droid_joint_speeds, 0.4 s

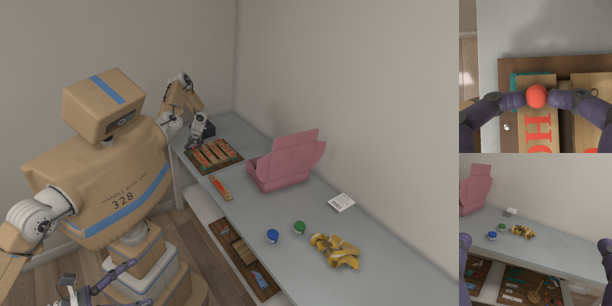R joints 7 56 34 128 -59 27 152, 370 -261 416, 51 86 -7, 83 -46 33, 126, tips 0 -74 146, 0 74 147. L joints 60 124 -122 112 -46 -20 -44, -123 626 43, -35 20 -91, 48 88 1, 17, tips 0 18 130, 0 -15 131. Torso joints 525. Base. Camera 690 -439 1030, -37 70 -61, 87 48 3

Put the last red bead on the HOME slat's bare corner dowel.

[0.00, 0.00, 0.00, 0.00, 0.00, 0.00, 0.00, 0.00, 0.000, 0.000, 0.000, 0.000, 0.000, 0.000, -0.05, 0.04, 0.09, 0.03, -0.04, 0.03, 0.00, 0.79, 0.000, 0.022, 0.003, 0.000, -0.026, 0.006, 0.000, 0.000, 0.000, 0.000]
